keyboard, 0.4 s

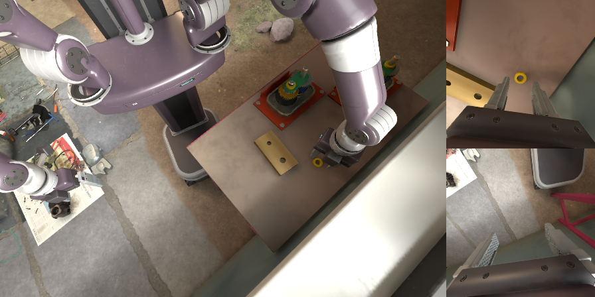R -485 591 89, 0 100 0, 91 0 42, 94. L 247 583 168, 0 100 0, 81 -1 -58, 45. Base. Camera 1453, -8 94 34, 100 8 0

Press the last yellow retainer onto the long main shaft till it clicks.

L> f17 w1
